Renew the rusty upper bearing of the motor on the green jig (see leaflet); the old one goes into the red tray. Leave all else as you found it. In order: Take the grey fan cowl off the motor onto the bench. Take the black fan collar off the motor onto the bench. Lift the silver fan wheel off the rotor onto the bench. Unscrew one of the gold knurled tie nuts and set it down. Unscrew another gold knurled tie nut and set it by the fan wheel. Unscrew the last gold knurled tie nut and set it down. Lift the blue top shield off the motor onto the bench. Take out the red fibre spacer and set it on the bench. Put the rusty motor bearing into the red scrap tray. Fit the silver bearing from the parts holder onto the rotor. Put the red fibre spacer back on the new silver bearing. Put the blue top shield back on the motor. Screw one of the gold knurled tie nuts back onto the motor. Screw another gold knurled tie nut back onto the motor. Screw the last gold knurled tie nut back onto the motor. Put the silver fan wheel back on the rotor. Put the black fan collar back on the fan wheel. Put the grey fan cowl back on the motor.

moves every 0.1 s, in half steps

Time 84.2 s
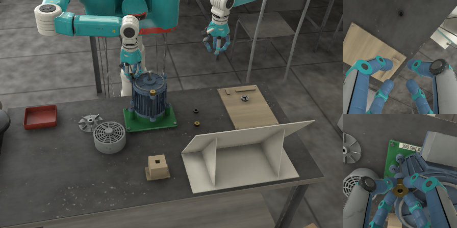C544 R469726544500600500596500473016t500486623i515500623m500515622r486500623e397670549 L554707563500600500400500497032t500523623i522500623m500478623r478500623e602663618

R501496504500392500500
R501496504500392500500e503496500
R500496503501394499500
R500496503501394499500
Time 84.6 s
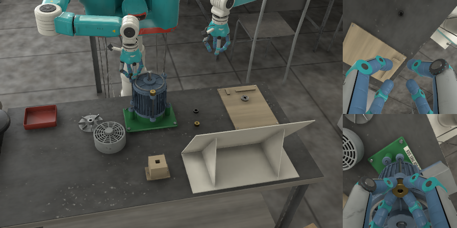C544 R470726544500600500587500550016t500486623i515500623m500515622r486500623e397670549 L554707563500600500400500497032t500523623i522500623m500478623r478500623e602663618

R500496503500394500500
R500496503500394500500
R500496503500394500500e503496500
R500496503500394500500t500517490i474501484m499477486r525501484
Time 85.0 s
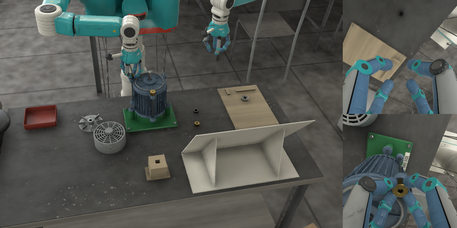C544 R470726544499600500526500597016t500486623i515500623m500515622r486500623e398671549 L554707563500600500400500497032t500523623i522500623m500478623r478500623e602663618

R500496503500394500500
R500496503501392499500
R500496503501392499500
R500496503500394500500e500496500
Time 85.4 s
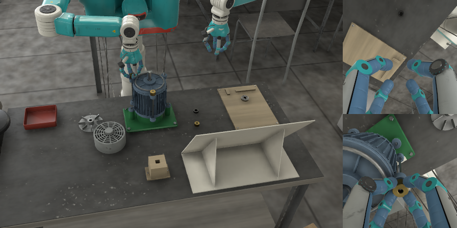C544 R470726544500600500449500586016t500486622i515500623m500515622r486500623e398671549 L554708563500600500400500497032t500523623i522500623m500478623r478500623e602663618

R500496503500394500500
R499496501500402500500t500513493i480501489m499482491r519501489
R499496501500438500500t500505498i493500497m500494497r507500497
R499494501500486500500t500499500i501500500m500501500r499500500
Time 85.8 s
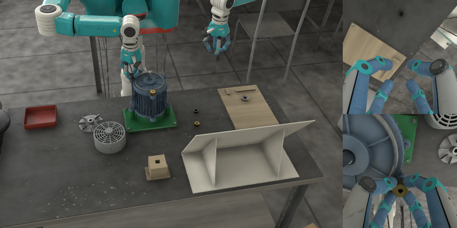C544 R470726544499600500411499546018t500485623i516500623m500516623r485500623e398671549 L554707563500600500400500497032t500523623i522500623m500478623r478500623e602663618

R499494501500542500500t500498500i502500500m500502500r498500500
R499494501500584500500t500497500i503500500m500503500r497500500
R500494503500602500500t500496499i504500499m500504499r497500499e500492500
R500494503500606500500t500495500i504500500m500505500r495500500
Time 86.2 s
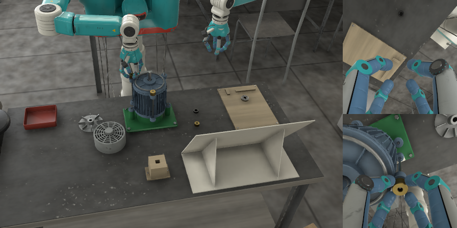C544 R470725544500600501453499588025t500481623i519500623m500519622r482500623e398670549 L554707563500600500400500497032t500523623i522500623m500478623r478500623e602663618

R499496501499606501500m500503500
R499498501499606501500i502500500r497500500
R501498501499606501500m500500501
R501496501500606500500
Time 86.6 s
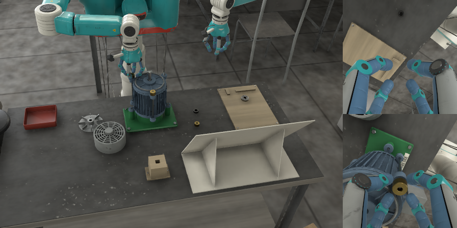C544 R470725544499600500530500596030t500478623i522500623m500522623r479500623e398670549 L554708563500600500400500497032t500523623i522500623m500478623r478500623e602663618

R500496503499606499500e497494500
R499498501500606500500
R499498501500606500500
R500498503500606500500
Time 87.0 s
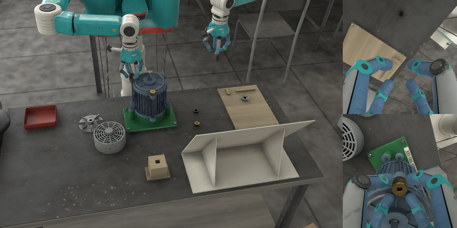C544 R470725544500600500589500546030t500478623i522500623m500522623r478500623e397670549 L554708563500600500400500497032t500523623i522500623m500478623r478500623e602663618

R499496501499606501500
R499496501499606501500e503494500
R501498501500606500500
R501498501500606500500
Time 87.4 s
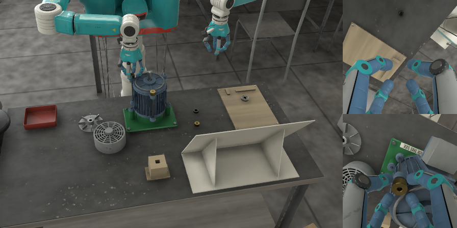C544 R470725544500600500595500470030t500478623i522500623m500522623r478500623e398669549 L554708564500600500400500497032t500523623i522500623m500478623r478500623e602663618

R500498503500606500500
R499496501500606500500e500494500
R499496501500606500500
R499496501500606500500
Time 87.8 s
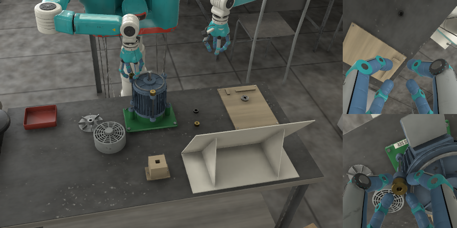C544 R470725544500600500546500411030t500478623i522500623m500522623r478500623e398669549 L554707563500600500400500497032t500523623i522500623m500478623r478500623e602663618

R500498503500606500500
R500498503499606501500
R500498503499606501500e503494500
R499498501500606500500
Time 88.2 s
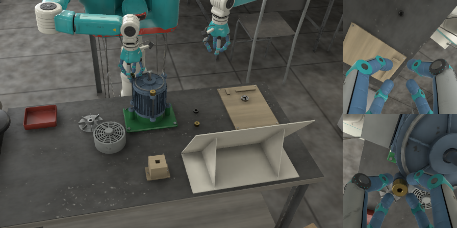C544 R470725544499600500469500405030t500478623i522500623m500522623r478500623e398669549 L554708564500600500400500497032t500523623i522500623m500478623r478500623e602663618

R499498501499606499500
R499498501499606499500
R500498503500606500500
R500500503500598500500t500504500i496500500m500495500r504500500e506494500
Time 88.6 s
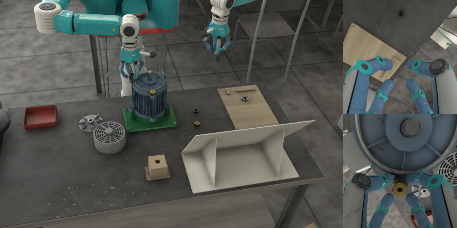C544 R470726544500600500411500454030t500478623i522500623m500521623r478500623e397669549 L554707563500600500400500497032t500523623i522500623m500478623r478500623e602663618

R501502501500562500500t500505500i495500500r505500500
R500500500500524500500i495500500m500494500
R499500501t500505500i495500500m500494500r505500500
Rt500505500i495500500m500499500r505500500
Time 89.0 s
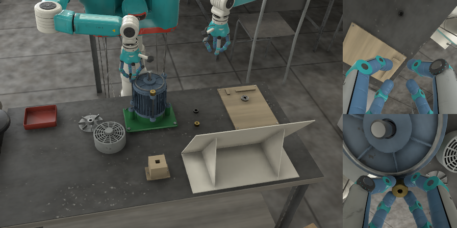C544 R470726544500600500404500472020t500484623i517500623m500517624r483500623e398668549 L554707563500600500400500497032t500523623i522500623m500478623r478500623e602663618

Rt500503500i495500500r505500500
Rt500504498i493500497m500491496r506500497
R499498501500492500500t500510494i484500491m500481490r516500491
R499498501500454500500t500514491i478500486m500475485r521500486
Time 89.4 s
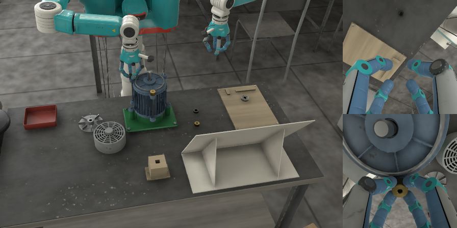C544 R470726544500600501406500466017t500485623i515500623m500515623r485500623e397668549 L554708563500600500400500497032t500523623i522500623m500478623r478500623e602663618

R500498503500414500500t500512493i481500489m500479489r518500489
R500496503500394500500t500511494i484500491m500482491r516500491
R500496503500388500500t500510495i485500491m500483491r515500492
R500496503500386500500i486500492m500484492r514500493
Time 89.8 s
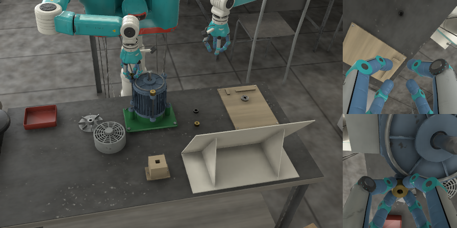C544 R470726544499600500458500409017t500485623i515500623m500515623r485500623e398669549 L554707563500600500400500497032t500523623i522500623m500478623r478500623e602663618

R500496503500388500500t500509496e503496500
R500496503501388499500i486500493m500485492r513500493
R500496503501388499500i487500493
R500496503500388500500
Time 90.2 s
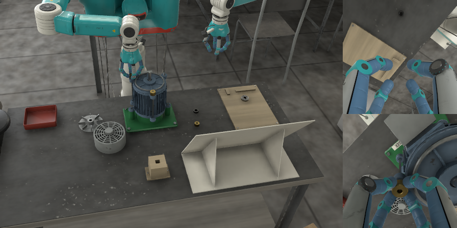C544 R470726544500600500538500408017t500485623i515500623m500515623r485500623e397669549 L554707563500600500400500497032t500523623i522500623m500478623r478500623e602663618

R500496503500388500500
R500496503500388500500t500508496m500486493e500498500
R500496503500388500500
R500496503500386500500i488500494
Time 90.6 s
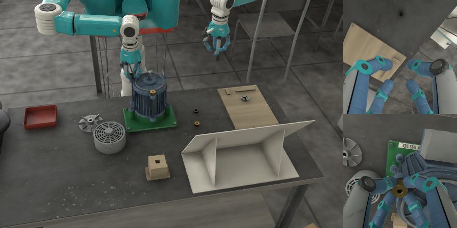C544 R470726544500600500594500466017t500485623i515500623m500515623r485500623e398669549 L554708563500600500400500497032t500523623i522500623m500478623r478500623e602663618

R500496503500386500500r513500494
R500496503500388500500
R500496503500388500500e503496500
R501496501500388500500
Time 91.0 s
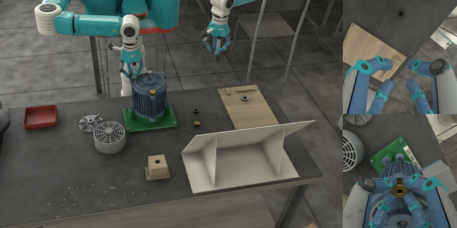C544 R470726544500600500592500538017t500485623i515500623m500515623r485500623e397670549 L554707563500600500400500497032t500523623i522500623m500478623r478500623e602663618

R500494500500388500500
R500494503500388500500
R500494503500390500500
R499494501500390500500e500496500
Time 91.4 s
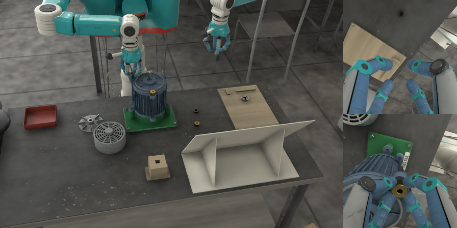C544 R470725544500600500525500597017t500485623i515500623m500515623r485500623e398670549 L554707563500600500400500497032t500523623i522500623m500478623r478500623e602663618

R499494501500388500500
R499494501500388500500
R500496503500396500500
R501496501500434500500
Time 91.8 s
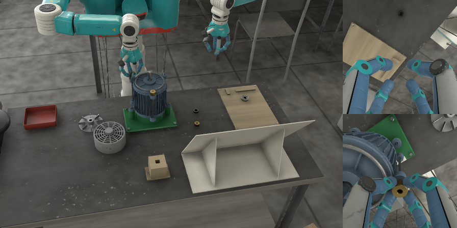C544 R470725544500600500450500587017t500485623i515500623m500515623r485500623e397670549 L554707563500600500400500497032t500523623i522500623m500478623r478500623e602663618

hold
hold
R499498501500500500500
hold
hold
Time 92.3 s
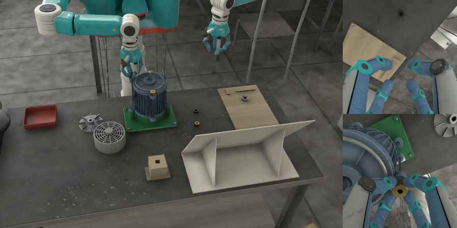C544 R470725544500600500447500585017t500485623i515500623m500515623r485500623e398670549 L554707563500600500400500497032t500523623i522500623m500478623r478500623e602663618

R499482501500504500500m500487494r512500494 L477498486501516499500
R500464503500512500500t500507496i490500495m500489495r511500494 L453498468501536499500
R499448501500536500500r510500495 L429496449501552499500
R494442503500558500500t500506497i491500496m500490496e494460503 L416498442500560500500
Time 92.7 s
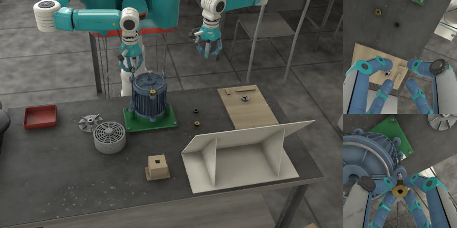C544 R470717544500600500463500593017t500485622i515500623m500515623r485500623e397667549 L543707555500600501403500526032t500523623i522500623m500478623r478500623e596665607

R472446509500562500500r509500496 L411498439500566500500
R443458517500554500500i492500496 L411496439500566500500
R419476524500540500500m500490496r508500496 L406494438499566501500
R404494529500530500500t500505498 L406498438499566501500
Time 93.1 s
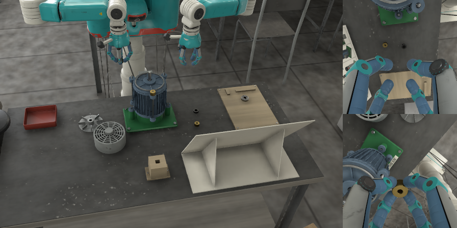C544 R456711548500600500499500600018t500485623i516500623m500516624r484500623e387661550 L523708541500600501427499569032t500523623i522500623m500478623r478500623e579667590

R403512530501526501500 L409498438499566501500
R410528529501530501500 L411498439499568501500
R429556523500540500500 L411498439499568501500
R452580514500550500500 L411502439500568500500
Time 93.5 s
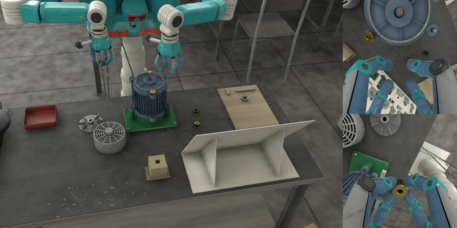C544 R439720553500600500525500597018t500484623i516500623m500515624r484500623e368664554 L504708528500600501469499595032t500523623i522500623m500478623r478500623e558666579

R475594509501552501500 L416516442497572500500
R490598504501550501500 L431532451499572501500
R499600504500546500500 L460544472499560501500
R501600504499546501500e508556500 L484542490499542501500
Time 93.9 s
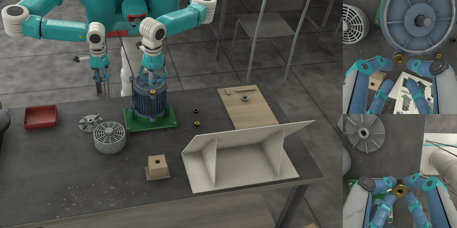C544 R437742553500600501558500581018t500484623i516500623m500515624r484500623e365676555 L492716519500600501516499599032t500523623i522500623m500478623r478500623e538668574

R501600504499546501500 L500526500499520501500
R501598501499546499500 L501508501
R499600501499546499500 L500500503499502499500
R499594501500544500500
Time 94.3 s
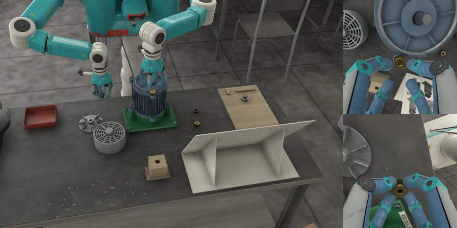C544 R437764553500600501583500556018t500485623i516500623m500515624r484500623e367690556 L492718519501600500522500597032t500523623i522500623m500478623r478500623e538670574

R500574503500534500500 L500496503500500500500
R500550503499524501500
R499524501499514501500
R499506501
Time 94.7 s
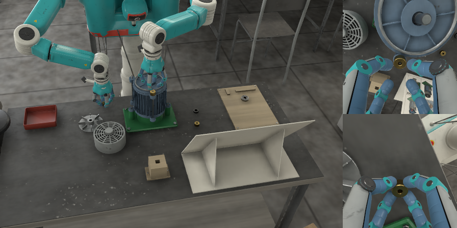C544 R437774553499600501590501543018t500485623i516500623m500515624r484500623e368698558 L492718519500600501522499598032t500523623i522500623m500478623r478500623e538670574

R499498501499500499500
hold
R501496501
R501498501t500507497i490500496m500489495r510500496 L499498501500502500500
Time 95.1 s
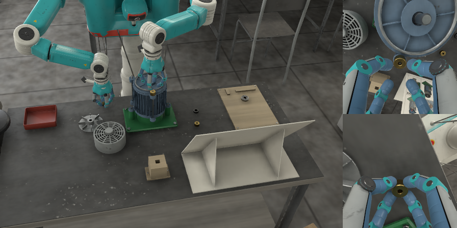C544 R437774553500600500590500543018t500485623i516500623m500515624r484500623e368698558 L492718519500600501522499598032t500523623i522500623m500478623r478500623e538670574

R501504501t500508496i488500494m500486493r512500494 L500504500499518501500
R499512501t500509496r513500494 L500514500499536501500
R499516501 L500524500500542500500
R500514503i488500494 L500532500500540500500
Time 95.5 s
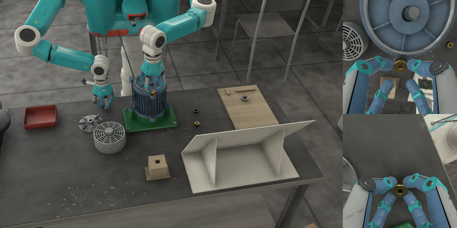C544 R437777553500600500590500543017t500485623i515500623m500515624r485500623e369700559 L492722518500600500545500589032t500523623i522500623m500478623r478500623e538671574

R500508503 L499532501500524500500
Rt500506497i490500496m500489495r509500496 L500526503t500496500i496500500m500504500r504500500
Rt500502499i497500499m500496499r503500499 L500514503r505500500
Rt500499500i501500500m500501500r499500500 Lt500496500i496500500m500505500r505500500
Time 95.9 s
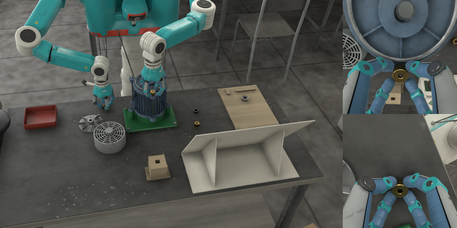C544 R437778553500600500590500543018t500484623i516500623m500516624r484500623e369700559 L492728518500600500552500586026t500519623i520500623m500480623r481500623e538674574

Rt500498500i502500500m500502500r498500500 Lt500496500i495500500m500505500r505500500
Rt500497500i503500500m500504500r497500500 Lt500496500i495500500m500505500r505500500
Rt500496500i504500500m500504500r496500500 Lt500499500i495500500m500505500r506500500
Rt500496500i504500500m500506500r495500500 Lt500501500i499500500m500505500r500500499
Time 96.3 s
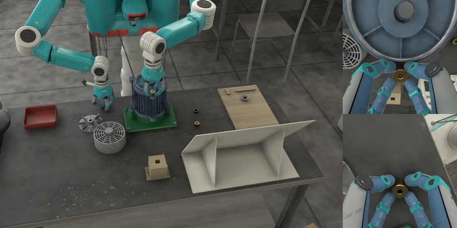C544 R437778553500600500590500543025t500480623i519500623m500519624r481500623e369701559 L492728518500600500551500586020t500518624i516500624m500484624r484500624e538674574

Rt500497500 Lt500497499i496500499m500503499r505500498
Ri502500500m500504499 Lt500493497i491500496m500507496r510500495
Rt500499500m500503499 Lt500489495i486500493m500512493r515500493
Ri501500500m500501500 Lm500513493
Lr514500493
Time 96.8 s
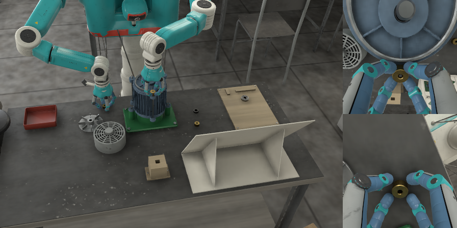C544 R437778553500600500590500543032t500478623i522500623m500524623r478500623e369701559 L492728518500600500551500586017t500517623i515500623m500486623r485500623e538674574

Rm500499500 Lm500512494
hold
Rm500499500
hold
hold
L499496501
L499494501
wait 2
R499474501 L499494501499454499500t500486492i480501488m500518489r520501488
R499448501500502500500t500496500i504500500m500504500r496500500 L499494501499408499500t500482490i475501484m500523485r525501484
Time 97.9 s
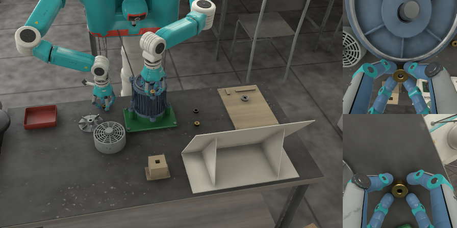C544 R437776553500600500590500543031t500478623i522500623m500523623r478500623e368700559 L492728518500600500540500592017t500517623i515500623m500486623r485500623e537674574

R500426500500510500500t500487500i513500500m500512500r487500500 L499494501500390500500i475501484r526501484
R501412501500518500500t500483500i517500500m500517500r483500500 L499494501499388501500i475501484r525501483
R501400501500522500500 L499494501499388501500i476501485r525501484
R500392500500524500500e491438489 L499494501500388500500i476501485r526501484
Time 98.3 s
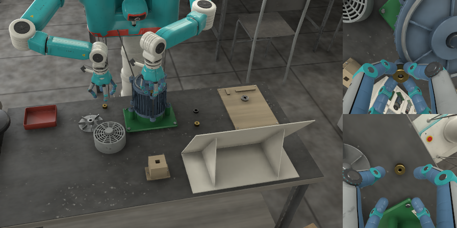C544 R437759553500600500595500532060t500463623i536500623m500536623r464500623e366691557 L492728518500600500460500592016t500516623i515500623m500487622r485500623e538675575

R500390500500526500500 L497494500500388500500i476501485r526501484
R499392501500526500500 L497494500500388500500i476501484r525501483
R499392501500526500500 L496494501500388500500i476501484r526501483e499508501
R499392499500528500500 L496494501500388500500i476501484r526501483
